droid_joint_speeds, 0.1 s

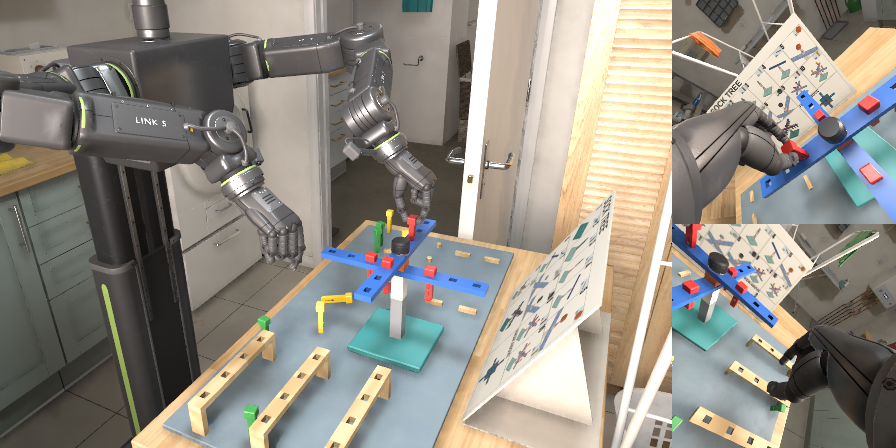R joints 117 62 -126 132 53 -64 83, 462 -220 1085, -3 0 -100, 100 -4 -3, 16, tips 13 20 104, 13 60 106, 5 36 63, -9 34 56, -18 33 50. L joints 99 20 -108 93 59 -66 83, 589 17 1082, 1 1 -100, -100 2 -1, 5, tips 13 -26 104, 13 -50 105, 6 -38 53, -8 -36 48, -18 -35 43. Torso joints 833. Base. Camera 860 -811 1476, -41 80 -43, 89 45 -2

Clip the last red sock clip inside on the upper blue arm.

[0.00, 0.00, 0.00, 0.00, 0.00, 0.00, 0.00, 0.80, 0.000, 0.000, 0.000, 0.000, 0.000, 0.000, 0.000, 0.000, 0.000, 0.000, 0.000, 0.000, 0.000, 0.000, 0.000, -0.12, -0.04, -0.11, -0.05, -0.15, 0.11, 0.12, 1.00, 0.000, 0.000, 0.000, 0.000, 0.000, 0.000, 0.000, 0.000, 0.000, 0.000, 0.000, 0.000, 0.000, 0.000, 0.000, 0.000, 0.000, 0.000, 0.00]
